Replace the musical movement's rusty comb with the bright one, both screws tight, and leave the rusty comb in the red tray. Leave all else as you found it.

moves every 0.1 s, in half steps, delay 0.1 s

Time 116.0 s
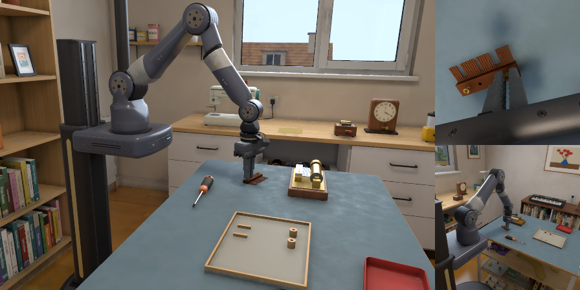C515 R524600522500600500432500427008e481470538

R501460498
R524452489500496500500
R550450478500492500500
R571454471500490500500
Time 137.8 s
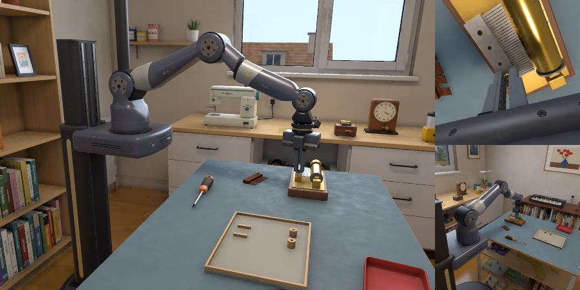C515 R564591507500600500577500436008e493493533

R498498499501610502500
R498498499501612502500
R498498499500594500510
R498498499500518500506
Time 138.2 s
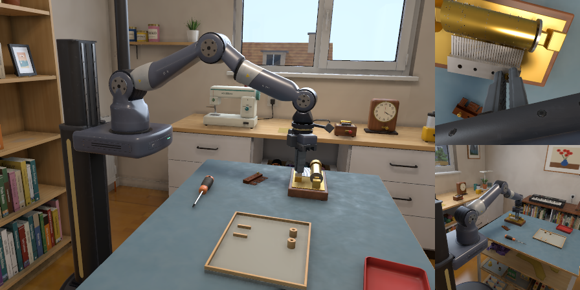C515 R564591507499600500506500400008e494493533

R498498501500436500500
R498500501499398498500
R498498501499390498500
R496496501498388501500
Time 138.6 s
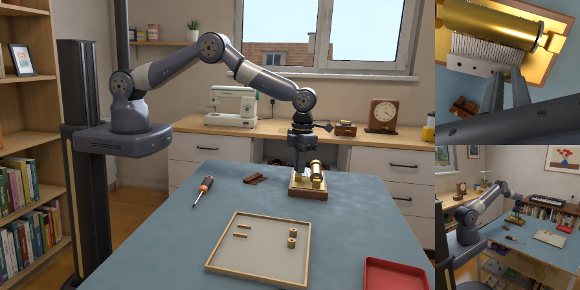C515 R564591506500600500549500413014e493493533

R498496501498388501500
R498498501500390500500
R498498501500390500500
R498498501499390498500
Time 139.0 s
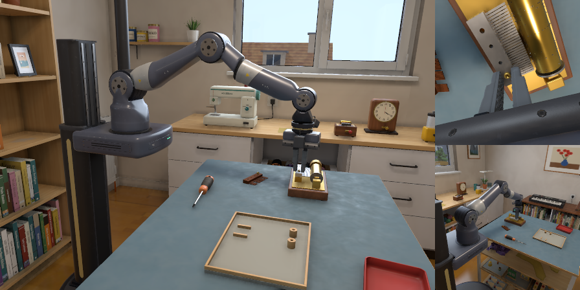C515 R564590507500600500598500478014e493493533

R498498501499390498500
R498498499498390501500
R498498499498390501500
R498498501500388500500
